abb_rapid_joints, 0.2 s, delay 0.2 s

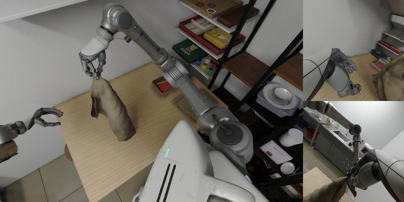R joints 67 32 -16 98 101 -98 -22, 609 -44 608, -3 20 -98, -14 97 20, 0, tips 17 40 135, 30 54 136, 7 57 137, -11 51 132. L joints 84 48 -138 64 47 58 111, 717 200 332, -39 -74 -54, -88 47 0, 40, tips 14 -23 134, 25 -79 136, 7 -78 135, -12 -79 132. Torso joints 940. Base. Camera 114 52 1087, 44 -35 -83, -60 -80 2
T_ROB_R: MoveAbsJ [67.4,31.7,-15.8,98.3,100.6,-97.9,-22.4], vmax, fine, tool0;
T_ROB_R: g_MoveTo 0.0;
T_ROB_R: Set_thumb [16.7,40.1,135.3];
T_ROB_R: Set_index [30.0,54.0,135.7];
T_ROB_R: Set_middle [6.9,57.1,136.7];
T_ROB_R: Set_ring [-11.2,51.2,131.7];
T_ROB_L: MoveAbsJ [83.8,47.5,-138.2,64.1,47.4,58.1,110.6], vmax, fine, tool0;
T_ROB_L: g_MoveTo 39.5;
T_ROB_L: Set_thumb [14.1,-22.8,133.6];
T_ROB_L: Set_index [25.0,-78.7,136.0];
T_ROB_L: Set_middle [6.6,-78.4,135.2];
T_ROB_L: Set_ring [-11.6,-79.3,131.6];
Set_torso [939.5];
Set_base [0.0,0.0,0.0];

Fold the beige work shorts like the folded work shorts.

T_ROB_R: MoveAbsJ [67.5,31.7,-15.8,98.2,100.7,-98.0,-22.3], vmax, fine, tool0;
T_ROB_R: Set_thumb [20.6,70.3,122.3];
T_ROB_R: Set_index [21.6,39.3,129.2];
T_ROB_R: Set_middle [5.7,46.5,131.4];
T_ROB_R: Set_ring [-11.2,52.0,131.7];
T_ROB_L: g_MoveTo 39.7;
T_ROB_L: Set_thumb [14.5,-22.4,133.6];
T_ROB_L: Set_index [25.0,-78.7,136.2];
T_ROB_L: Set_middle [6.4,-79.0,134.5];
T_ROB_L: Set_ring [-11.6,-79.2,131.5];
Set_base [-0.2,0.0,0.0];
